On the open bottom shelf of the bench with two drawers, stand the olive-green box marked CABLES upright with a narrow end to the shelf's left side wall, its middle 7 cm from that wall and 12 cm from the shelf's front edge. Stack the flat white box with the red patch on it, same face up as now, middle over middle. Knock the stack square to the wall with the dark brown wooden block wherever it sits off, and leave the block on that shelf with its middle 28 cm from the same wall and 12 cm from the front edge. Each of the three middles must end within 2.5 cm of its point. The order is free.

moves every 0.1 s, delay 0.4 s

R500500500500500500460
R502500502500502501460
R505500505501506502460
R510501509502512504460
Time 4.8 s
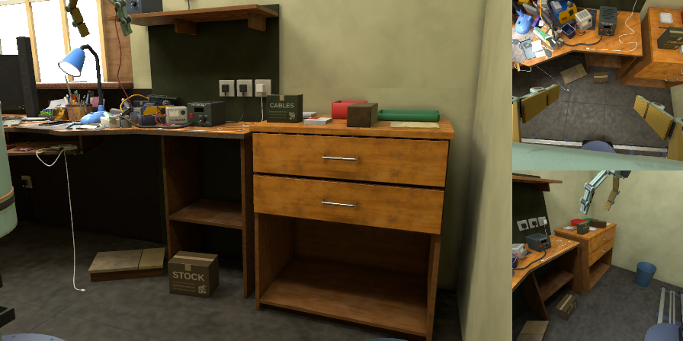C513 R376467612516590540590503457176e344297509

R514502512502517507460
R519502516503522509465
R522501520504525510500
R524501521505528510500
R526501522506529511500
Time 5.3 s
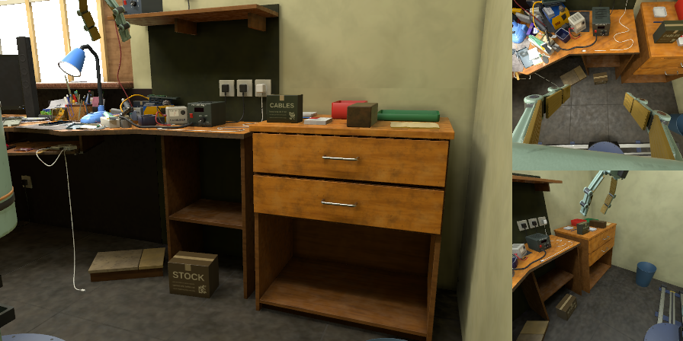C513 R379467615517590540584508446127e345297511

R526502523506529511500
R527501523506529511500
R526501522506529511500
R526501522506530510500
R526502522507529510500
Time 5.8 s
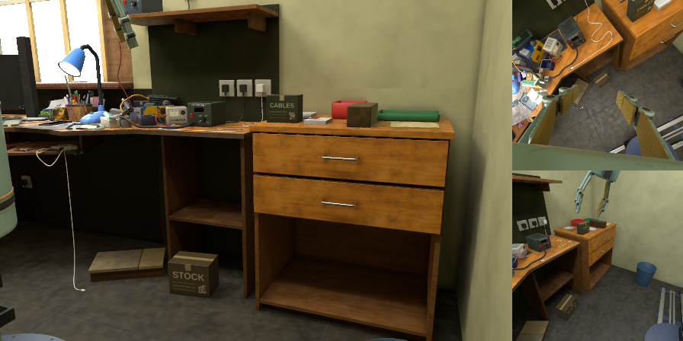C513 R393468627518591538539529413100e352302522

R526502523507529510500
R527502522507529511500
R526502523507529511500
R526502523507529511500
R526502523508528511500
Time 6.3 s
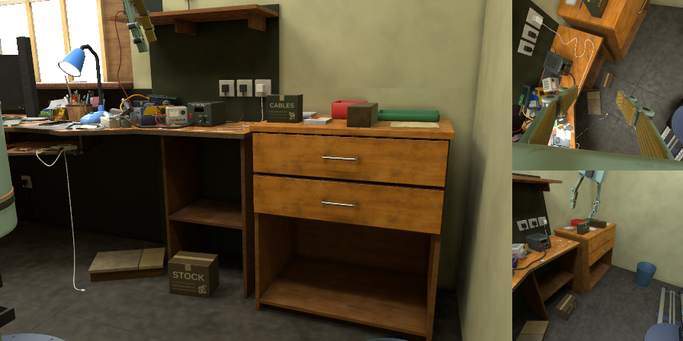C513 R405469637519591537487540409100e358306530

R526502522508528511500
R526502522508528511500
R525502523508528511500
R526502523508528511500
R526503523508528512500
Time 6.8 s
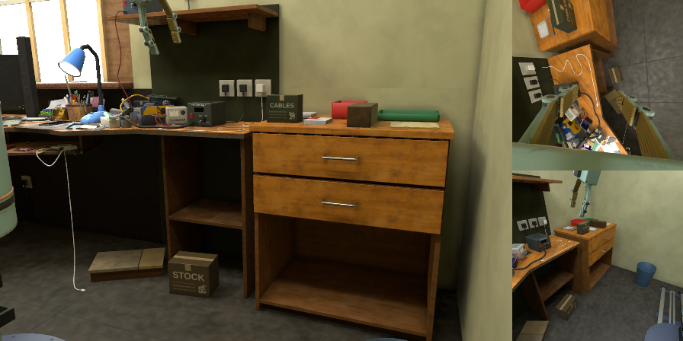C513 R420471650519591538430539440100e368313540

R525503523508528512500
R526502523509528512500
R525502523509528512500
R523502521508525511500
R519502518507520509500
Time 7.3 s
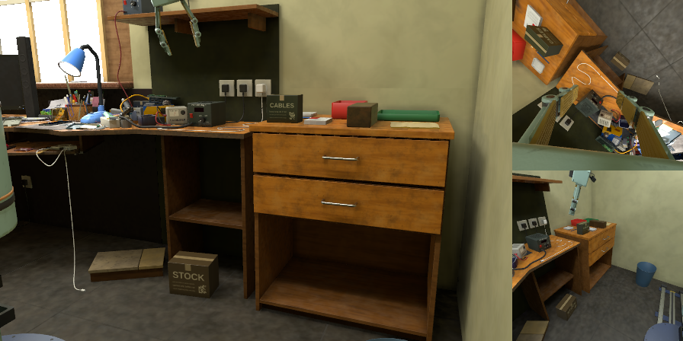C513 R434472662518590539403524490100e376320549

R515501513506515507500
R510501509504511505500
R505501505503506503500
R502500502502502500500
R500499500
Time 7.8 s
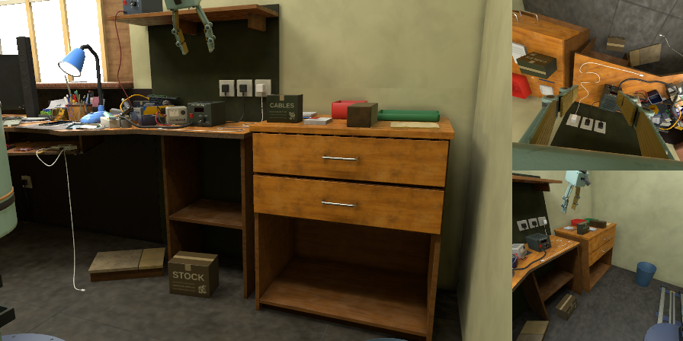C513 R446473672518589542406503533100e384327555

hold
hold
R500500500500500500500
R500500500
B500495500
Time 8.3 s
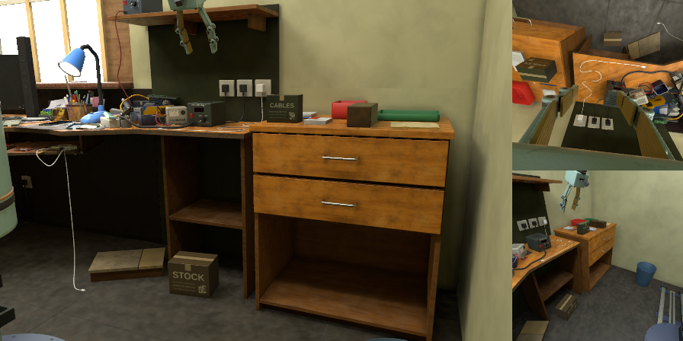C513 R447473674518588543408500538100e385328555

B500488500
B500479500
B500471500
B500463500
B500456500
B500450500
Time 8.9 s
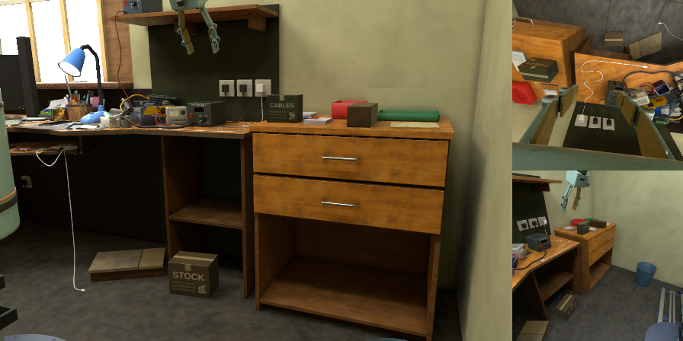C513 R450473672518588543408500539100e386328554

B500445499
B500440499
B500436500
B500434500
B500433500
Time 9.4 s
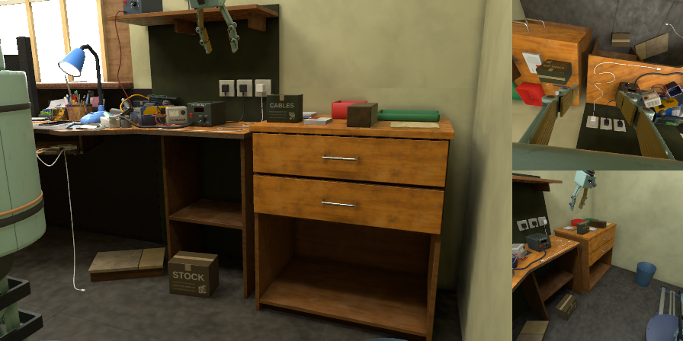C513 R473473663518588543408500539100e411328544

B500432500
B500432500
B500434499
B500437499
B500441500
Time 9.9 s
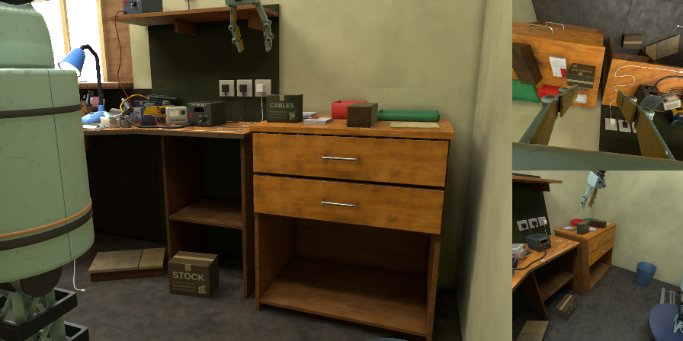C513 R506473649518588543408500539100e443328531

B500445500
B500451500
B500457500
B500464500
B500472500
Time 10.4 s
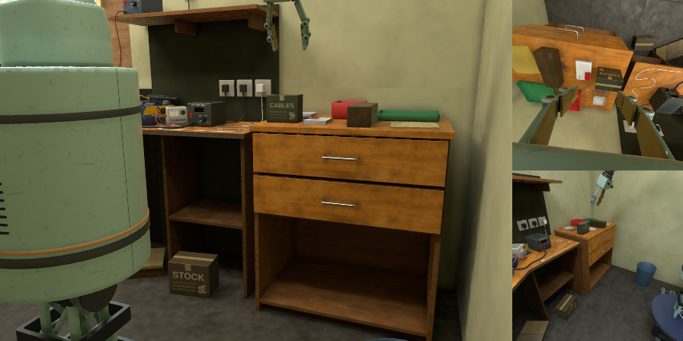C513 R537473636518588543408500538100e474328518

B500480499
B500488499
hold
hold
hold
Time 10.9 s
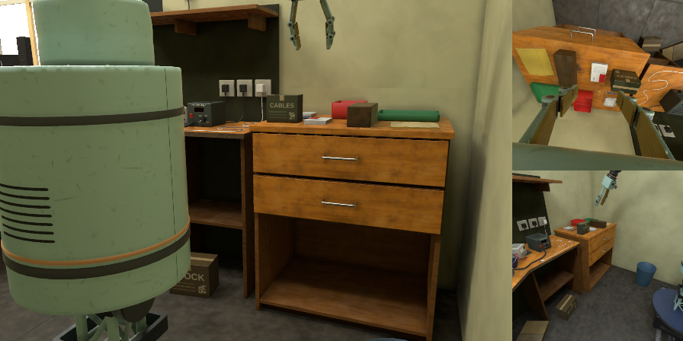C513 R553473629518588543408500539100e491328511

hold
hold
hold
R500501500
R500505500e500505500
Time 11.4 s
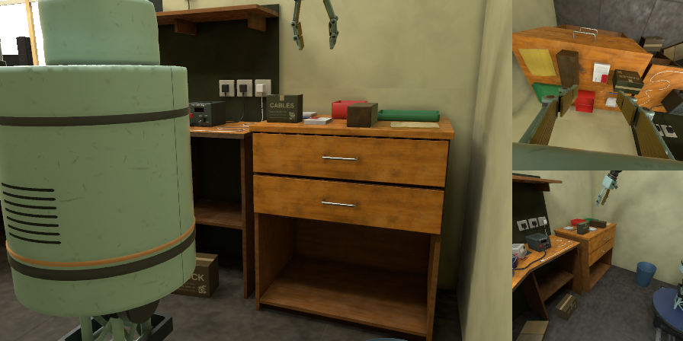C513 R555473629518588543408500539100e491328511

R500511500e500511500
R500518500e500518500
R500524500e501522501
R500527500e501524502
R500524500e501522501
R500521500e500521500
R500520500e500520499
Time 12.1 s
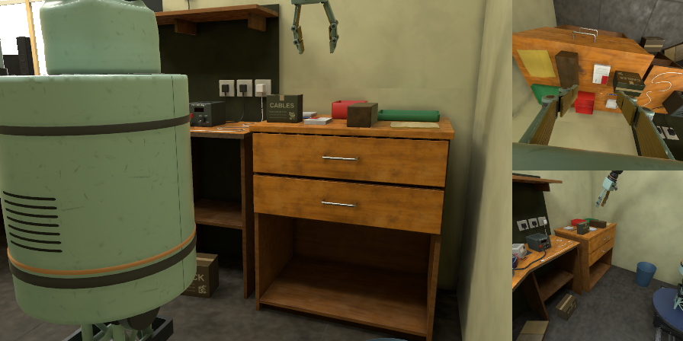C513 R555479629518588543408500539100e492335511

R500521500e500521500
R500520500e500520499
R500521500e500521500
R500521500e500521500
R500520500e500521499
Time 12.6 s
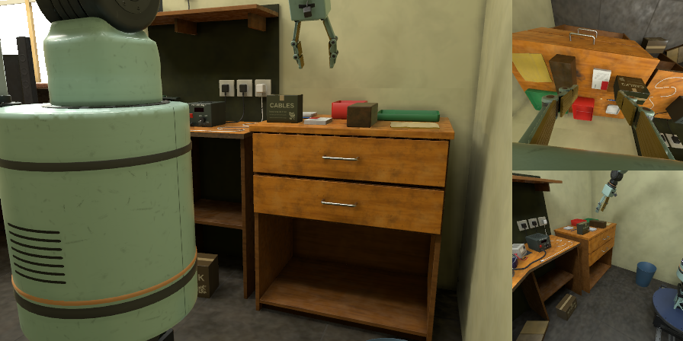C513 R555491629518588543408500539100e492346511

R500520500e500521499
R500519500e499520499
R500514500e499517497
R500506500e499510498
R500501500
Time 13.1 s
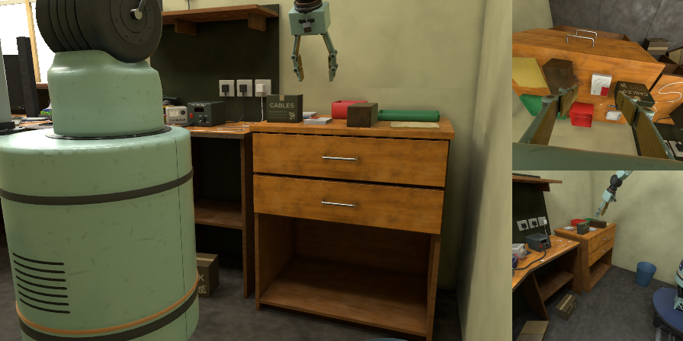C513 R555501629518588543408500539100e492355511

hold
hold
hold
R500508504500500500503
R500516508
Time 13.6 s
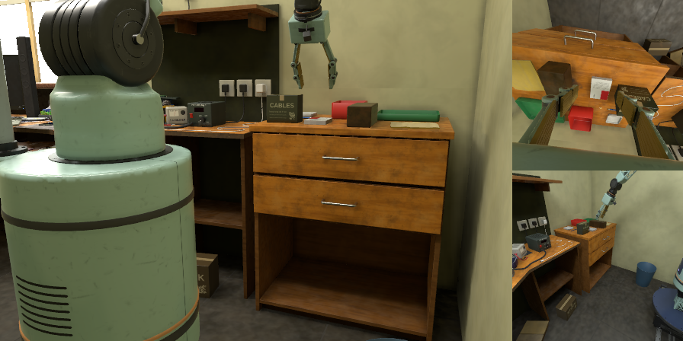C513 R555507629518588543408500539100e491362510

R501525512501500500500
R501528513
R501531515502500499500
R501531516
R502529515502501499500
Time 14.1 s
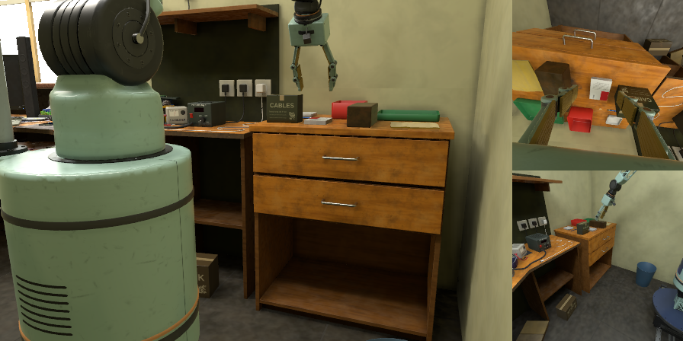C513 R555512631518588543408500539103e493366515

R502529514
R501524512502500499500
R500518509
R500509504
hold
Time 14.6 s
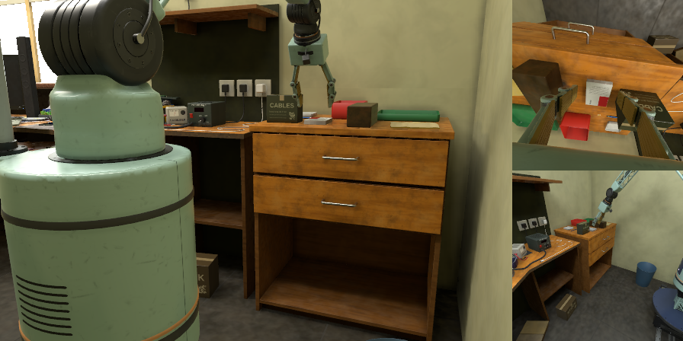C513 R556528639519588545408500539103e497376525

hold
hold
R501504503501500500500
R502507505503500499500
R502510506504500499500
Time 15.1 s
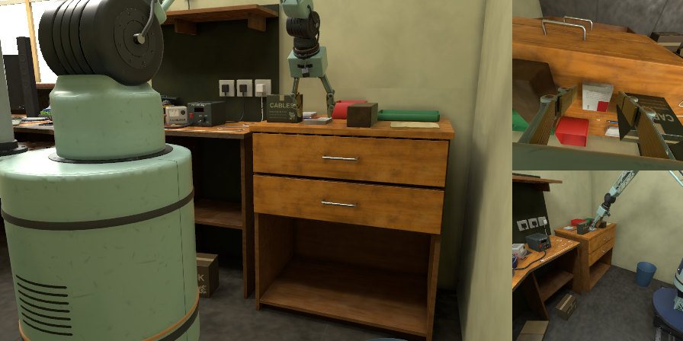C513 R556534642520587546408500539103e498380528

R502509506504500499500
R503509507503500498500
R503508505503500498500
R501504503
hold
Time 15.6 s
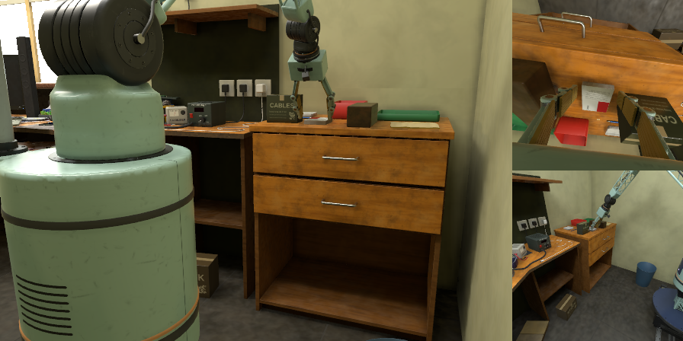C513 R557537644520585549408499539103e499382530

hold
R500500500500500500468
hold
R500500500
hold
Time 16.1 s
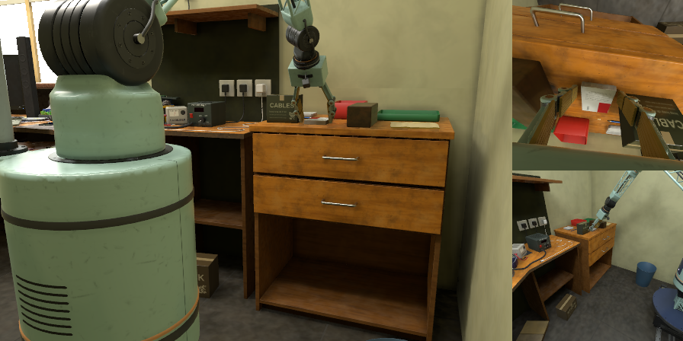C513 R558539646522583552408500539103e500384531

hold
hold
hold
hold
R500492500
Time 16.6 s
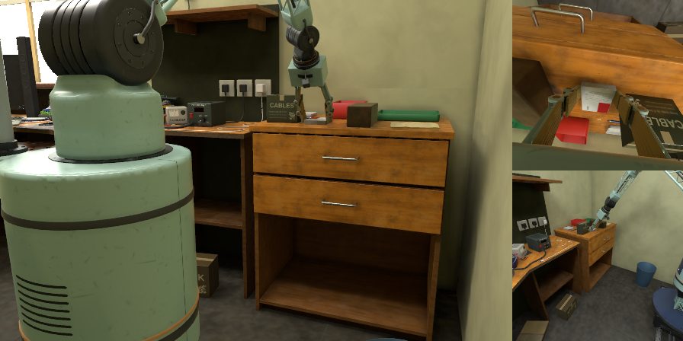C513 R558539646522583552408500539083e500384531

R500482500
R500468499
R500459500
R499451500
R497448501
R487451506
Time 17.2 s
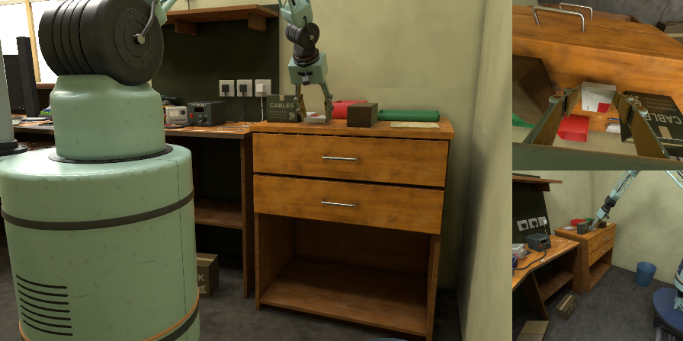C513 R557536646522583552408500539082e499382530

R474458512
R462475517
R454490520
R452500521
R456502518
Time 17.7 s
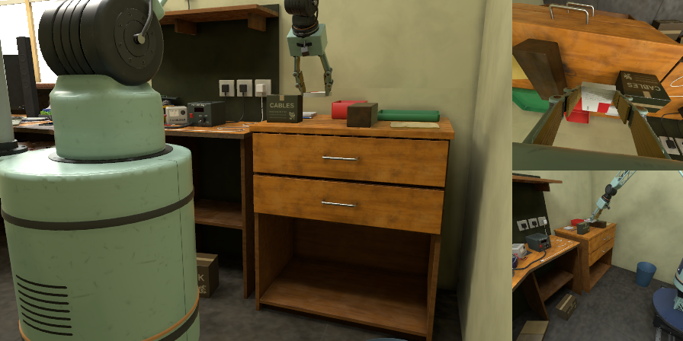C513 R554509647522583552408500539082e490368519

R466503513
R476507510
R485510506
R491512504
R495513502
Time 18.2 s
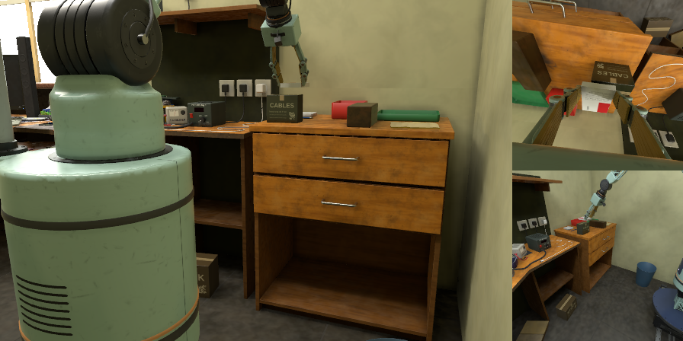C513 R531505657523583551408501540082e477367524

R498513501
R499507500
hold
hold
hold
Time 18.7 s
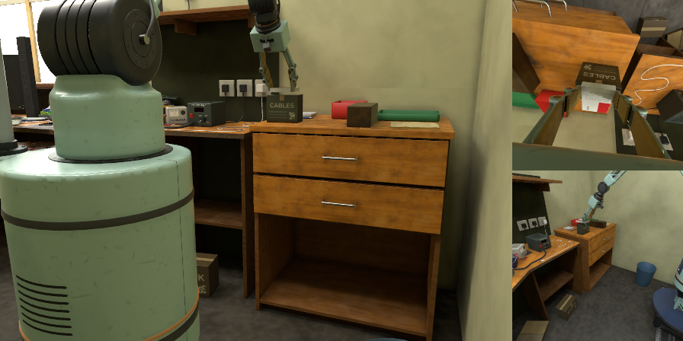C513 R525511660522583551408500539082e476370528

R500500500500500500540
R500500500500500500540
R500500500500500500540
R500500500500500500540
R500500500500500500540
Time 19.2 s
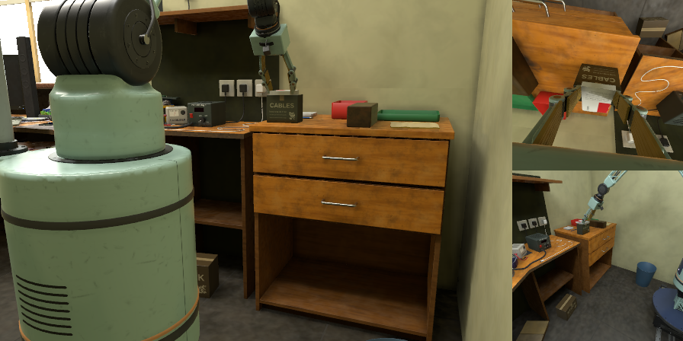C513 R525512660522583552408500539082e476370528

R500500500500500500540
R500500500500500500530
hold
hold
hold
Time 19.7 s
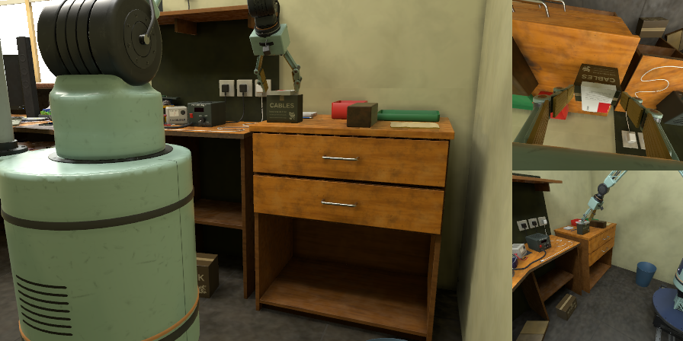C513 R525512660522583552408500539133e476370528

R501501500
R502505503502500501500
R503511506503499501500
R503518510504499501500
R504522512506499500500
R505524513507499499500
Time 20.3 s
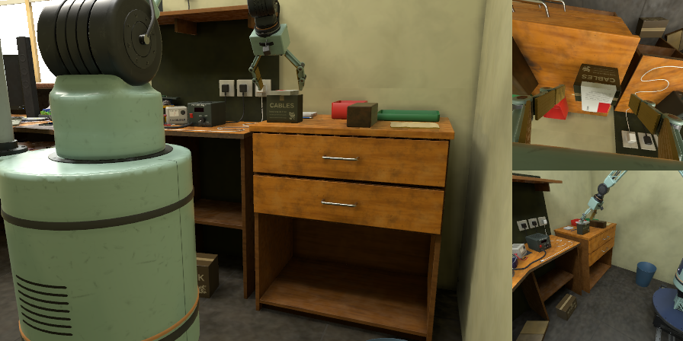C513 R525512660522583551408500539155e476370528

R506524513507499498500
R505524513506500497500
R505523512505501496500
R504519509504501496500
R503513506503502496500
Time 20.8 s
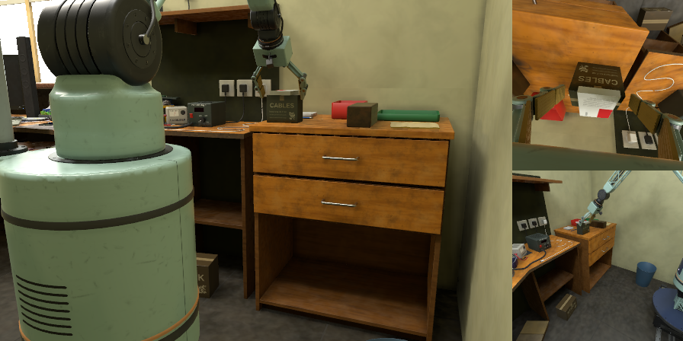C513 R527521665521579558407497538156e480376533

R501506503502501497500
hold
R501500500
hold
R500501500500500500460
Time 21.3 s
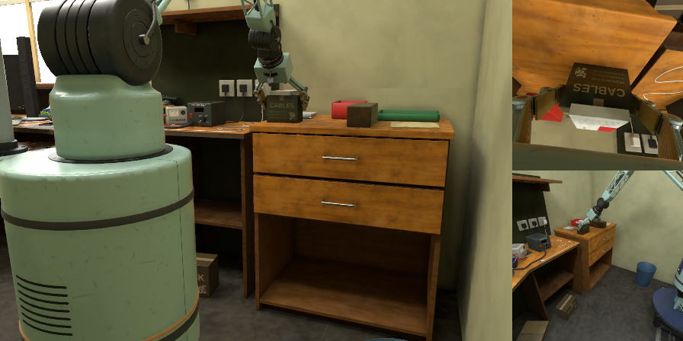C513 R530532671526573564408499539156e481385541

hold
hold
hold
hold
hold
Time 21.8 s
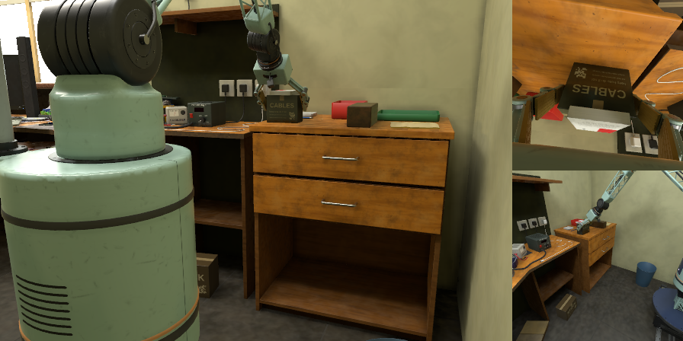C513 R530532671527572564408500539156e481385541

R500499500
R499495498
R498490496
R498482494
R498480493
